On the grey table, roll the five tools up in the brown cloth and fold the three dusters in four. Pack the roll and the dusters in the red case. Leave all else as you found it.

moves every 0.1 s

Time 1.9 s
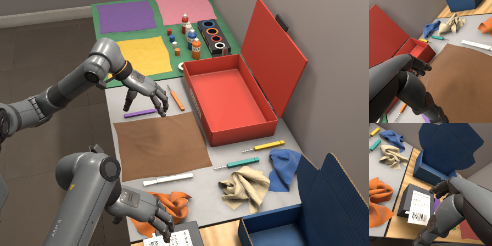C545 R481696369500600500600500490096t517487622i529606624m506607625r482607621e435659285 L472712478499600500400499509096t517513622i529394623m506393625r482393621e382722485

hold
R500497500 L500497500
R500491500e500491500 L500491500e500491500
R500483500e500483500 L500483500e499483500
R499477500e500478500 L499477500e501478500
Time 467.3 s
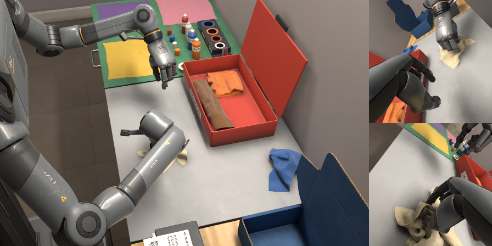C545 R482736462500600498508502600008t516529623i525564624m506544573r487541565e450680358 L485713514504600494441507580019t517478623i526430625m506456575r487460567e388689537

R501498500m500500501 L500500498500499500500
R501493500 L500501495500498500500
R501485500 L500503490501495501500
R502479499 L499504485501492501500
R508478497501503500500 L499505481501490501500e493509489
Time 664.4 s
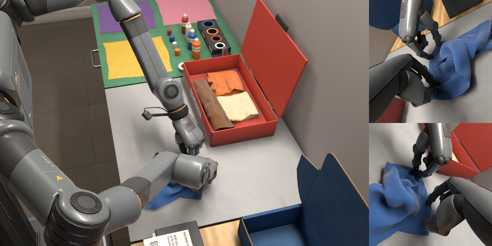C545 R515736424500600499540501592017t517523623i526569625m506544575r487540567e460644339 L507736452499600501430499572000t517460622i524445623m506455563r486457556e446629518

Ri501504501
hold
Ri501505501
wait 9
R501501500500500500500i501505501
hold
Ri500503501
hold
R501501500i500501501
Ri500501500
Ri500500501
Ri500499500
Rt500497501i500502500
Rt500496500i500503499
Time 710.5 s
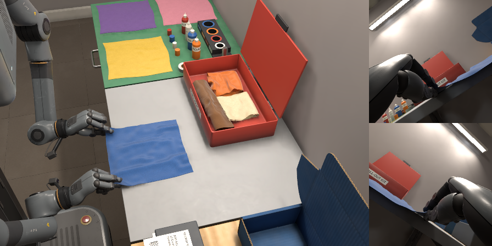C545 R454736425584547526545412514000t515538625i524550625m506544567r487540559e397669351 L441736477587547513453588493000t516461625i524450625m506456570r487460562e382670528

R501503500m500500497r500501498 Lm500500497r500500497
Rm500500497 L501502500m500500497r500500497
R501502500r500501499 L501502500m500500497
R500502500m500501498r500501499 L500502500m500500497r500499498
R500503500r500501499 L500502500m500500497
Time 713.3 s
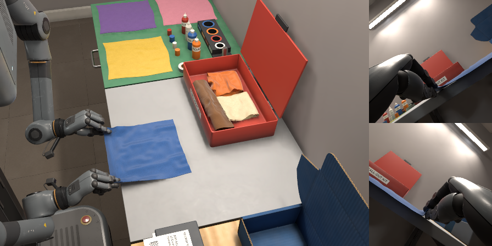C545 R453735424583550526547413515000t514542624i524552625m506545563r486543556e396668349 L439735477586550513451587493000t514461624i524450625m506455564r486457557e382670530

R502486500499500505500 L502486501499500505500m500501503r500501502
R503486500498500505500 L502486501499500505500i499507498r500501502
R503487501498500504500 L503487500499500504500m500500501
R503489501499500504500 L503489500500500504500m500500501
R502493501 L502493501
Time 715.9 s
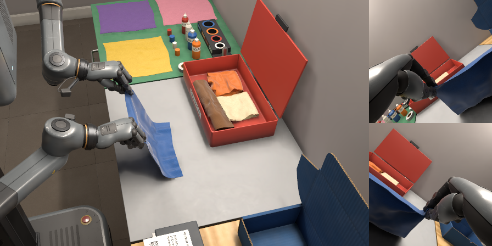C545 R475696430551585516581447525000t514543624i524552625m506545563r486543556e392656336 L461696483553584508417554488000t514459624i524448625m506456567r487458560e390640558

R516478503498500507500 L516478504499500507500
R516478504498500507500 L516477504499500507500
R516478504498500506500 L516478504499500507500e510483505
R516478504498500506500 L516478504499500506500e511482504
R516478504497500506500 L516478503499500506500
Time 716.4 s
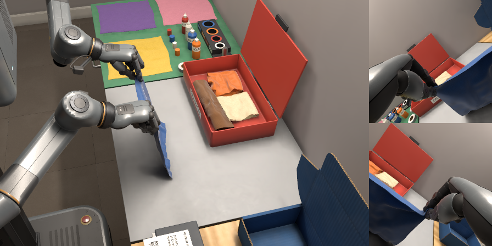C545 R484684432539591512587459527000t514543624i524552625m506545563r486543556e404660339 L470684485541591506410541487000t514459624i524448625m506456567r487458560e394631561

R515478504498500506500 L516478504500500506500
R514481504498501506500 L515480504500500506500
R512484503498501505500e527503509 L512483503499500505500
R509488503499500503500e520501505 L509488502499500503500
R505493501499500502500 L505493501500500502500
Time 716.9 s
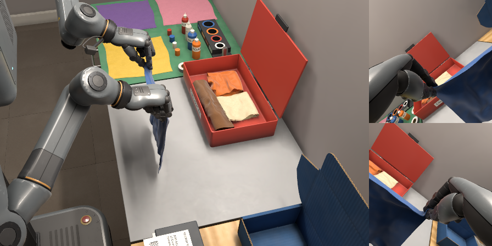C545 R490674434531595509590468528000t514543624i524552625m506545563r486543556e418663344 L477674487532595504406532486000t514459624i524448625m506456567r487458560e398623562

R502497500
R500498500 L500499500
hold
hold
hold
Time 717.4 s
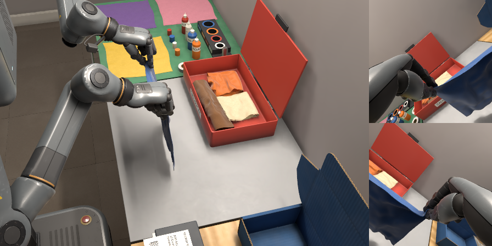C545 R491673434530595508591469528000t514543624i524552625m506545563r486543556e419663345 L477673487531595504406531486000t514459624i524448625m506456567r487458560e399623562

hold
hold
hold
hold
hold
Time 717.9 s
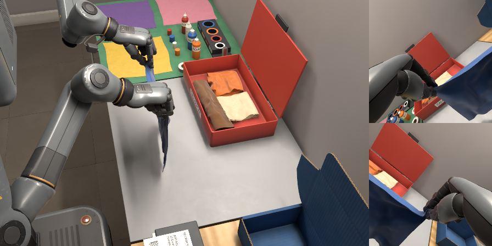C545 R491673434530595508591469528000t514543624i524552625m506545563r486543556e419663344 L477673487531595504406531486000t514459624i524448625m506456567r487458560e399623562

hold
hold
hold
hold
hold
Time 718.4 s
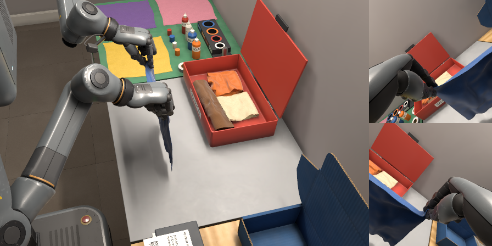C545 R491673434530595508591469528000t514543624i524552625m506545563r486543556e419663344 L477673487531595504406531486000t514459624i524448625m506456567r487458560e399623562

hold
R501502500 L501501501
R503504501 L502504501
R505508501 L505508501
R507511502 L507511502
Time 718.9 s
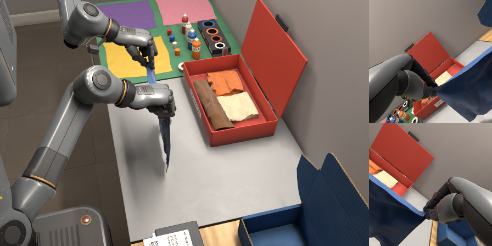C545 R492675434530595508591469528000t514543624i524552625m506545563r486543556e419663345 L478675487531595504406531486000t514459624i524448625m506456567r487458560e399624562

R509513502 L509513502
R511514503 L511515503e505503497
R513514503501500499500 L513514503500500499500
R514513503 L514512503
R514512503500500499500 L514512503500500499500
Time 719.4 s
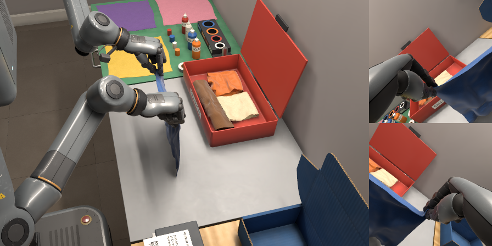C545 R498683436530595509591468528000t514543624i524552625m506545563r486543556e420664347 L485683489531595505406532486000t514459624i524448625m506456567r487458560e402626560

R514512503500500499500 L514512504
R514512504501500499500 L514512504500500499500
R514511504501500498500 L514512503500500498500
R514512503 L514512503
R514513503 L514512503500500499500
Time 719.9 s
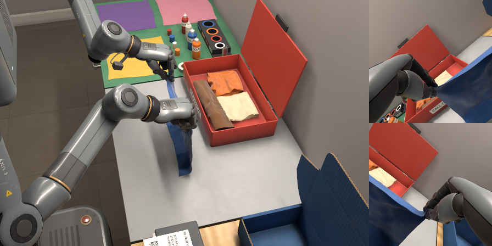C545 R506690438532594510590466528000t514543624i524552625m506545563r486543556e423666350 L493690491533594505407534486000t514459624i524448625m506456567r487458560e404630558

R514513503500500499500 L514512504500500499500e506504496
R513513503 L513513503500500499500e506505495
R512514503501500499500 L513514504500500499500e505505495
R512514503 L512514503500500499500e505506494
R512514502500500499500 L512514503e505507494
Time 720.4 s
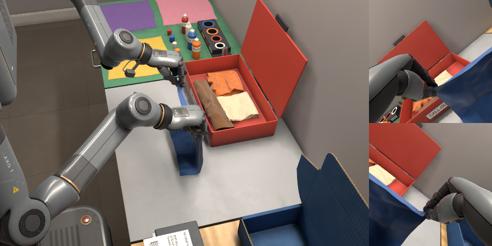C545 R514697440534594510589465528000t514543624i524552625m506545563r486543556e425667354 L500697493535594505407535486000t514459624i524448625m506456567r487458560e407633555

R512514502500500499500 L512514503500500499500e505508494
R512514503 L512514503e504508494
R512514503500500499500 L511514503500500499500e505507493
R511513502 L510513503
R509511502501500499500 L509511502500500499500
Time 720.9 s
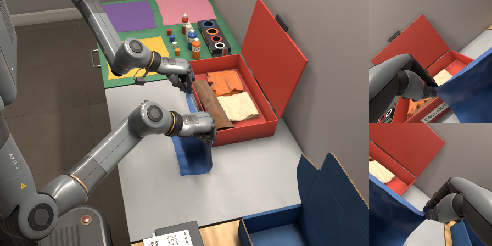C545 R520705442535593510589464528000t514543624i524552625m506545563r486543556e428669358 L507705495536593505408537486000t514459624i524448625m506456567r487458560e410637551

R506507501 L506508501
R503504500 L503505500500500499500
R501502500
L500500501
hold
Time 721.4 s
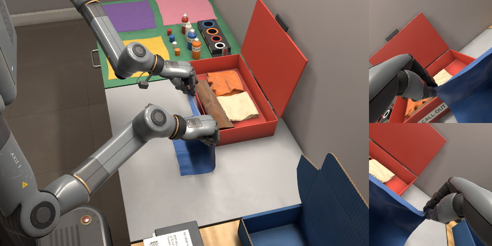C545 R522708442536593511589463528000t514543624i524552625m506545563r486543556e428669359 L509708495537593505408538486000t514459624i524448625m506456567r487458560e411639550

hold
R500500500
hold
R499500500 L498500499
R497501499500500499500 L496501499
R493504498500500498500 L493503499500500498500
R489505497501500497500e490501496 L490505498500500497500
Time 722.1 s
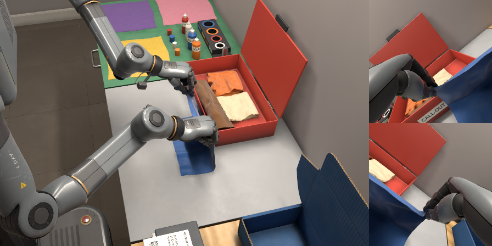C545 R521709442537592511588461528000t514543624i524552625m506545563r486543556e426670359 L507708495538592505409539486000t514459624i524448625m506456567r487458560e409640550

R487507497501500497500 L487507497501500497500
R486509496501500497500 L486510496501500497500
R486511497501500497500 L487511496500500496500
R487513497501500497500 L487512497500500497500e494507498
R488514497501500497500 L488513498501500497500e496506498
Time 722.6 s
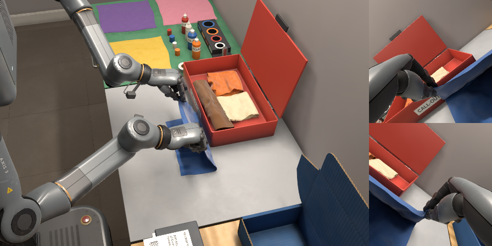C545 R514714440542590513586456527000t514543624i524552625m506545563r486543556e417671357 L500714493544590506411544487000t514459624i524448625m506456567r487458560e405644549

R489514497501500497500 L490513497501500497500
R490514497501500497500 L489515497500500497500
R491515497501500497500 L490515498500500497500
R491515497501500497500 L491515498500500497500
R491515497501500497500 L491515498500500497500
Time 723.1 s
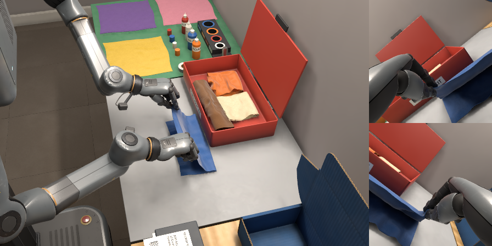C545 R508721438547587515583450526000t514542624i524551625m506545563r486543556e409673359 L495721492549587507414550487000t514459624i524448625m506456567r487458560e402649547

R491516498500500497500 L491515497500500498500
R492516498500500498500 L492516498501500498500
R493515498501500498500 L493515499501500497500e500506494
R495512498501500498500 L494513498
R497509499501500498500 L497509499500500499500
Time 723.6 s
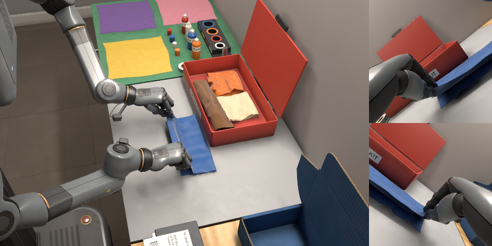C545 R504730437551584515581447525000t514542624i524551625m506545563r486543556e406673360 L491729490553584508417554488000t514459624i524448625m506456567r487458560e401653544

R498506499 L498506500500500499500
L499503500
R500501500
hold
hold
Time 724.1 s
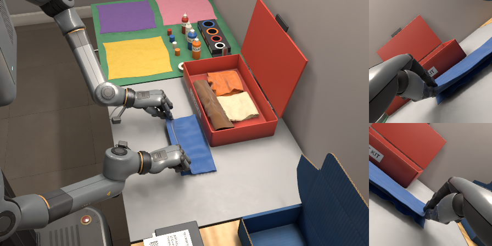C545 R504731437552584516580446525000t514542624i524551625m506545563r486543556e407673359 L490731490554584508417555488000t514459624i524448625m506456567r487458560e401654543

R500498500 L501497500
R501495500500500501500 L501495501500500501500
R503491500 L502491501
R504487501499500502500 L504487501500500502500
R505484502499500503500 L506484501499500503500
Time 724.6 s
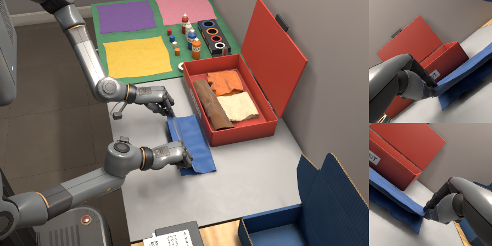C545 R505727438550585515581448525000t514542624i524551625m506545563r486543556e405673360 L492727491552585508416552488000t514459624i524448625m506456567r487458560e401653545

R507482502499500503500 L507482502499500503500
R508482502499500502500e508499497 L508483502500500503500
R509483502499500502500 L509483502500500503500e506489507
R510483502499500503500 L510483502500500503500e507488506
R510483503499500503500 L510484503500500503500e505489505
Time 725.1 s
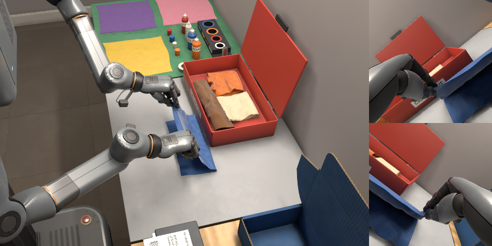C545 R510717439545588514584453526000t514542624i524551625m506545563r486543556e410673359 L496717492547588507413547487000t514459624i524448625m506456567r487458560e403647548

R510484503499500503500 L511484503499500502500e505490505
R511485503499500503500 L511484503499500503500
R513487504499500503500 L513486503500500503500
R516489504499500504500 L516489503500500503500
R518492504499501504500 L518493504500500504500
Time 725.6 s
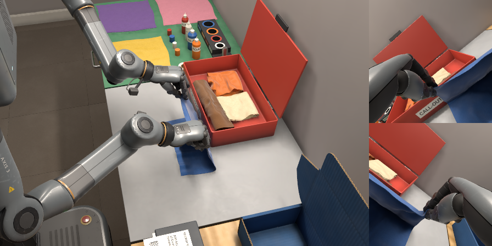C545 R517710441539591512587459527000t514542624i524551625m506545563r486543556e419671358 L504710494542591506410542487000t514459624i524448625m506456567r487458560e406642550

R518495504499501504500 L518496505500500504500
R514501504499500503500 L514501504499500503500
R510505502499500502500 L510504502499500502500
R505505501 L505505501500500501500
R501504500 L501504500
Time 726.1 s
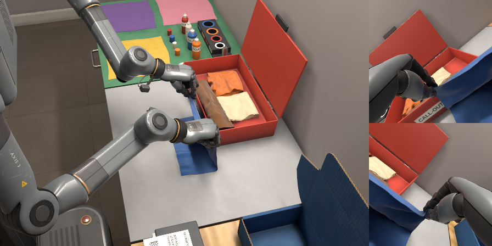C545 R523712442536593511589463528000t514543624i524551625m506545563r486543556e426671362 L509712495537593505408538486000t514459624i524448625m506456567r487458560e410642548

L499503500
hold
R500500500
hold
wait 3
R499497500 L499497500e502495502
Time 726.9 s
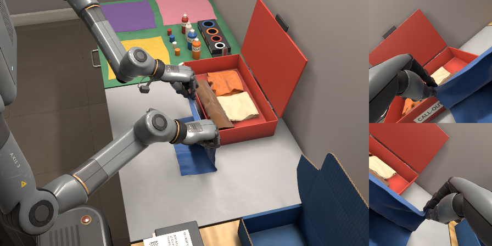C545 R523712442536593511589463528000t514543624i524551625m506545563r486543556e426671362 L509712495537593505408538487000t514459624i524448625m506456567r487458560e410642548

R498495500 L498495500
R496491499 L496491499500500501500
R493486498499500501500 L493486498
R491482498 L491482498500500501500
R489481498500500501500e500495489 L489481498
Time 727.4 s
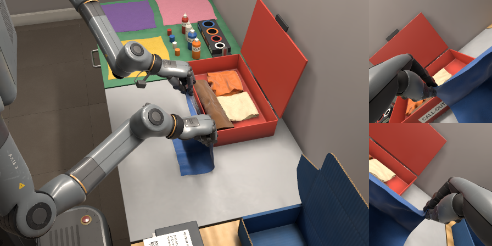C545 R520706442535593510589463528000t514543624i524551625m506545563r486543556e425670359 L506706494536593505408537486000t514459624i524448625m506456567r487458560e409638551

R488481497500500501500 L488481497500500501500
R487482497499500501500 L487482497
R486483496499500502500 L486483497500500502500
R485484496 L485484496e497489507
R485484496500500501500 L485484496500500501500
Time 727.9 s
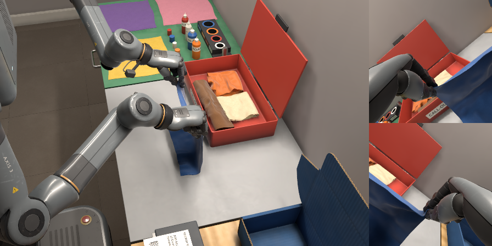C545 R512696440533594510590466528000t514543624i524551625m506545563r486543556e424668354 L499696493534594505407535486000t514459624i524448625m506456567r487458560e406633555

R485485496 L485485496500500501500
R484485497500500501500 L484485496
R483485496499500501500 L483485496500500501500
R483486496499500501500 L483486496500500502500
R483486496499500502500 L483487496500500502500
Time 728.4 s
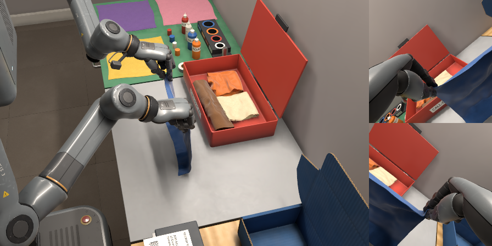C545 R503688437532594509590467528000t514543624i524551625m506545563r486543556e419667350 L490688490532594505406533486000t514459624i524448625m506456567r487458560e403629558

R483487496e496496492 L483487496e496492505
R483488496500500502500 L483487496500500502500
R482488495 L482488495
R482488495499500502500 L482488495499500502500
R482487496 L482488496
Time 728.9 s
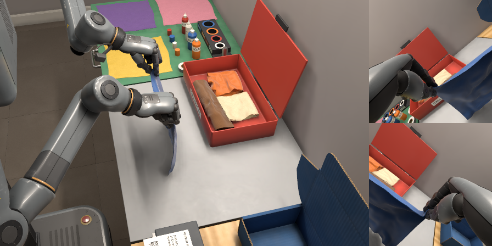C545 R493681435528596509591470529000t514543624i524551625m506545563r486543556e416665346 L480681488530595504406530486000t514459624i524448625m506456567r487458560e400626561

R482488496499500502500 L483488497500500502500
R485488497 L485488496
R488489497 L488489497
R492492498e493503502 L491492498
R495495499e490507508 L495495499
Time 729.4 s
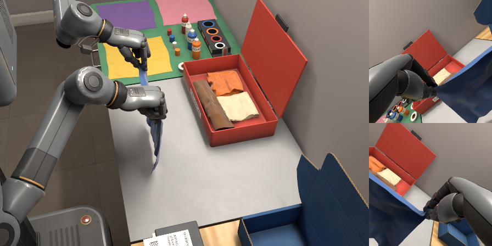C545 R486675433527596508592472529000t514543624i524551625m506545563r486543556e412665345 L472675486528596504405528486000t514459624i524448625m506456567r487458560e397624562

Re492505507 L498498499
hold
hold
hold
hold
